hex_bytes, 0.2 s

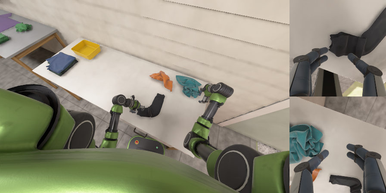R 458 699 371, 0 100 0, -8 0 -100, 45, tips 0 -32 145, 12 31 147, -12 31 147. L -55 771 289, 20 98 2, 98 -20 8, 50, tips 0 34 146, 12 -33 147, -12 -33 147. Base. Camera 1645, 0 88 48, 100 0 0

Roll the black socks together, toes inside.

800800800800800800A468008008008008008008008008008028017F8800800800996800800800800800800800800800800800800
